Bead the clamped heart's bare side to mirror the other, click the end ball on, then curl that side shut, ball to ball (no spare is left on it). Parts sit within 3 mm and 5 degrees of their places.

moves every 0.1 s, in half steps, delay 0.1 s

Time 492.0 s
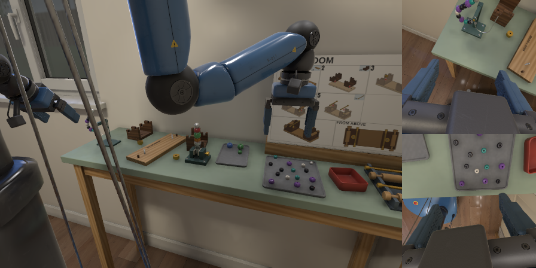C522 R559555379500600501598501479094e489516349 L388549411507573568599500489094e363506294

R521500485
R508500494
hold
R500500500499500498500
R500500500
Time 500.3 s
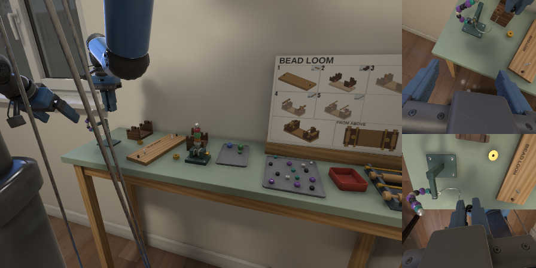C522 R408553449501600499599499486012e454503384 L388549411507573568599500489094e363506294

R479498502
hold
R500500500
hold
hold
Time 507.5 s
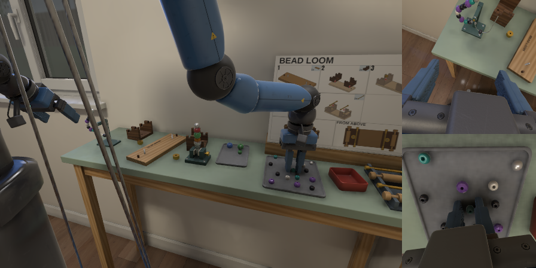C522 R571592397500600500599500484021e504512359 L388549411507573568599500489094e363506294

hold
hold
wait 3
R500494500
R500484500
R496462500
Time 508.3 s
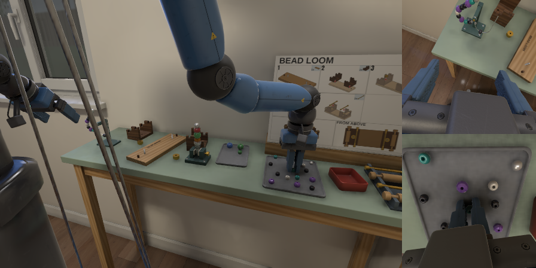C522 R571591397500600500599500484012e504512359 L388549411507573568599500489094e363506294

R492442502
R488420504
R485406505
R477402507
R471404513
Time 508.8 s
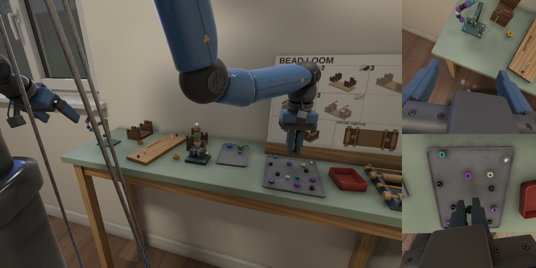C522 R568571398500600500599500484012e499514357 L388549411507573568599500489094e363506294

R454416523
R435432535
R420456545
R412478551
R408492553
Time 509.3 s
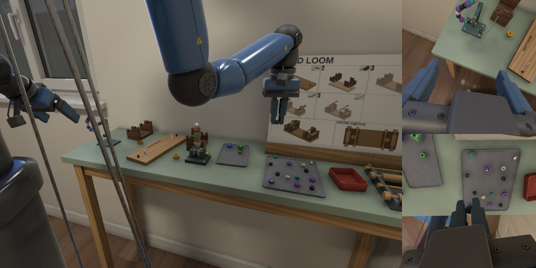C522 R551553407500600500599500484012e492515356 L388549411507573568599500489094e363506294

R408498553
R408500553
R408500553
R406502549501498502500
R403502544
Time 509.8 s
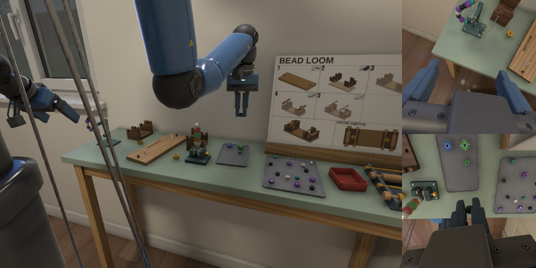C522 R526552421500600500599500484012e486516355 L388549411507573568599500489094e363506294

R400500541
R398500538
R398500533
R397500532
R397502532
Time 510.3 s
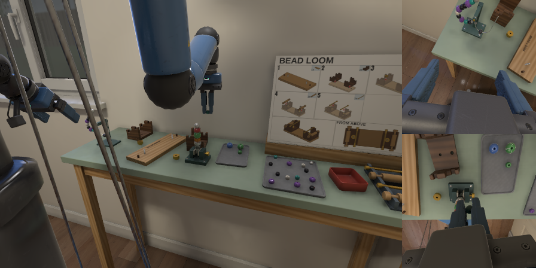C522 R499552431500600500599500485012e483516356 L388549411507573568599500489094e363506294

R398502529
R396502525
R395502523
R394500522500498500500
R394500522
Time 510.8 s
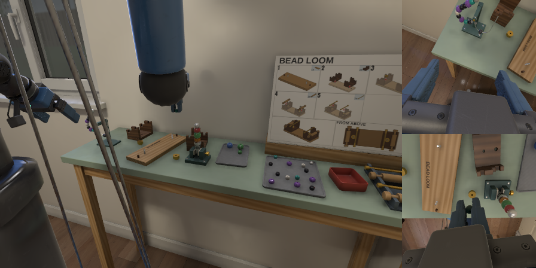C522 R470552438501600500599500485012e478515363 L388549411507573568599500489094e363506294

R394502522
R394502520
R394502517
R394500517
R394500515
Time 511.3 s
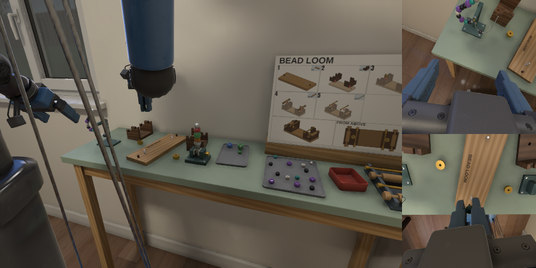C522 R441553444501600500599499486012e469511373 L388549411507573568599500489094e363506294

R395500515501498502500
R397502514
R402502514
R418500510
R437498507
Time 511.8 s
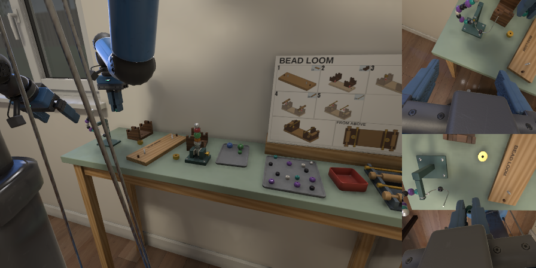C522 R413553447501600500599499487012e456505382 L388549411507573568599500489094e363506294

R460498505
R480500501
hold
hold
hold
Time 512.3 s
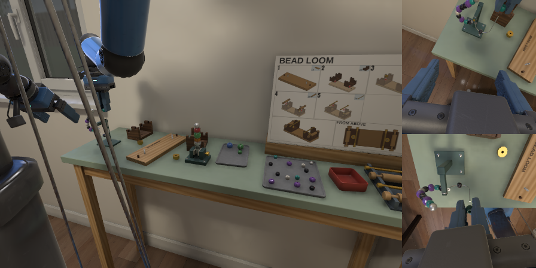C522 R406553448500600500599500486012e453503384 L388549411507573568599500489094e363506294

hold
R500512500
R500524500
R500524500
R500520500
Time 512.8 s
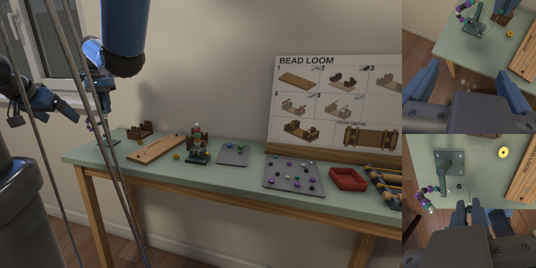C522 R406556448500600500599500487012e453503384 L388549411507573568599500489094e363506294

R502522499
R500522500
R500514500
hold
hold
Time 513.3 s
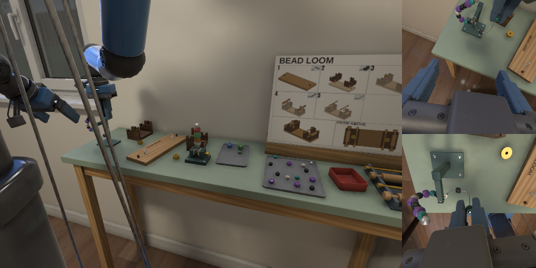C522 R406561448500600500599500487012e453503384 L388549411507573568599500489094e363506294

R502498499500500500513
hold
hold
R500500500
hold
hold
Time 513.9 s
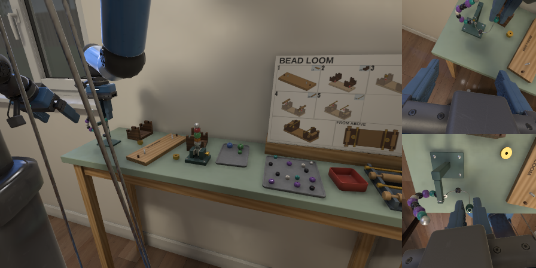C522 R406561448500600500599500487025e453503384 L388549411507573568599500489094e363506294

R500498500
R500492500
R502482499
R513464498
R533454495
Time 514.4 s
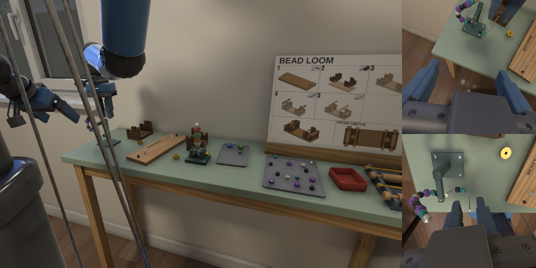C522 R407557448500600501599500487025e454504383 L388549411507573568599500489094e363506294

R564466490
R592488487
R607498486
R609500485
R606500485
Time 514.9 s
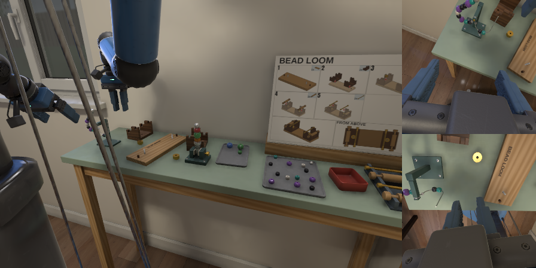C522 R428552445500600501599500486025e466510375 L388549411507573568599500489094e363506294

R605500485499502498500
R605498485
R606498485
R606500485
R606500483
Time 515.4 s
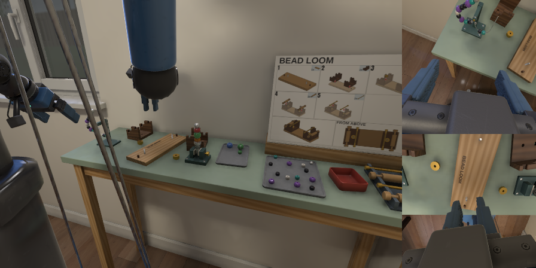C522 R460552441500600500599500486025e477514365 L388549411507573568599500489094e363506293

R607500482
R606500480
R604500479
R604500479499502498500
R605500477
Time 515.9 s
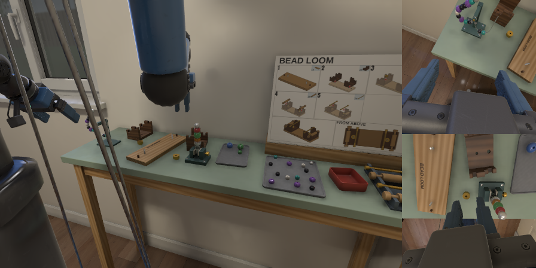C522 R490552435500600500599500485025e482515359 L388549411507573568599500489094e363506293

R605500474
R605500472
R604500470
R603500468
R602502467
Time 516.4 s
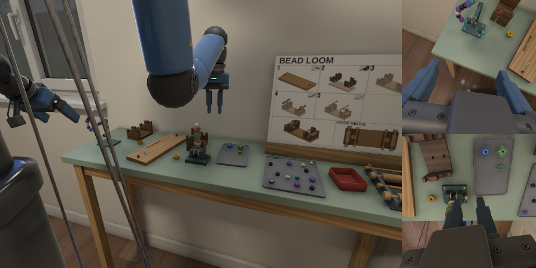C522 R516552428500600500599500485025e486515357 L388549411507573568599500489094e363506294

R601502465
R601500465500502500500
R602500462
R602502462
R600512463
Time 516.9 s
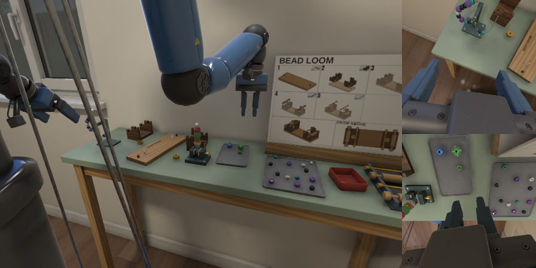C522 R546552416499600500599501484025e494514360 L388549411507573568599500489094e363506293

R598522464
R587544468
R572566475
R555586484
R538594490
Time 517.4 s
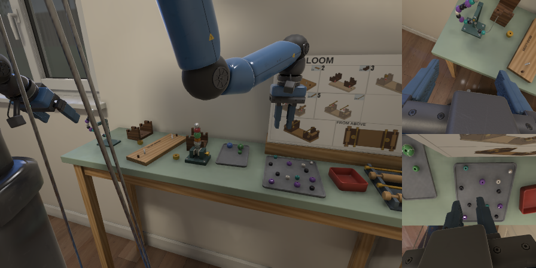C522 R567564409499600500599501484025e503512362 L388549411507573568599500489094e363506293

R524588495
R514574497
R509548500
R504522500
R500508500
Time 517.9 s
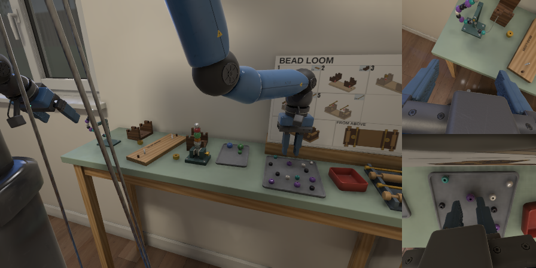C522 R572583407499600500599501484025e507511363 L388549411507573568599500489094e363506294

R500502500
hold
hold
R500512500
R500524500
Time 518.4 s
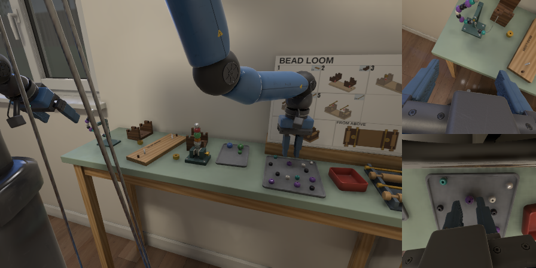C522 R572585407500600500599500484025e507511363 L388549411507573568599500489094e363506294

R500526500
R500524500
R500522500
R500516500
R500508500
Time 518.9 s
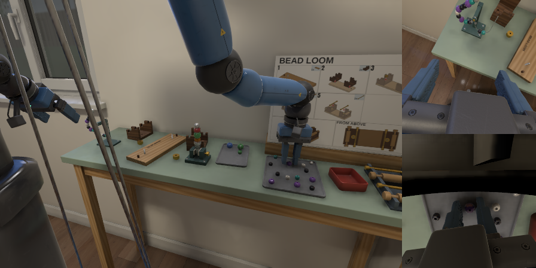C522 R572592407500600500599500484025e508510364 L388549411507573568599500489094e363506294

hold
hold
R499500498499500498475
hold
R500500500
hold
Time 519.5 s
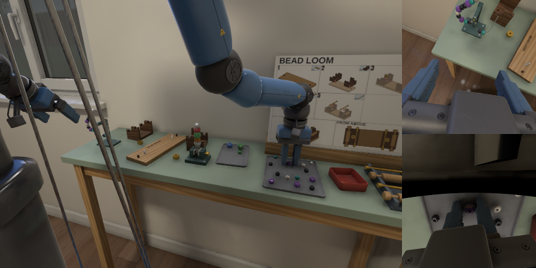C522 R572592407500600500599500484025e508510364 L388549411507573568599500489094e363506294

hold
hold
hold
hold
R500494500
R500482500
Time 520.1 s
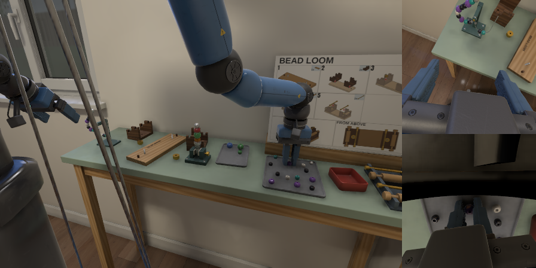C522 R572592407500600500599500484017e508510364 L388549411507573568599500489094e363506294

R496460500
R492436502
R486416503
R482402505
R473398509
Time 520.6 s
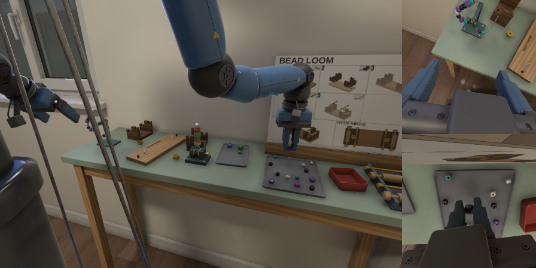C522 R569573408501600500599499484017e503512362 L388549411507573568599500489094e363506294

R462400513
R443418520
R423438530
R409464537
R399484540
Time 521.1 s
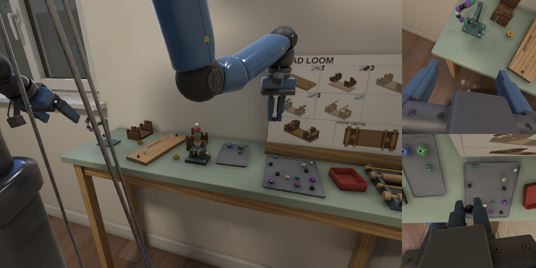C522 R552553414501600500599499484017e496514360 L388549411507573568599500489094e363506294

R397494540501500502500
R397498540
R397500540
R396500539
R395502535
